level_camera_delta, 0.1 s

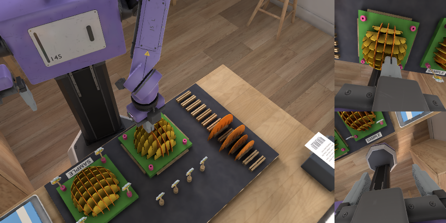R -383 545 377, 0 100 0, -90 0 -44, 94. L -63 704 431, 0 100 0, -77 0 -64, 1. Base. Camera 847, -1 82 57, 100 1 0

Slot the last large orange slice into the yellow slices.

R500500500 L500499500500500500515 B500500500
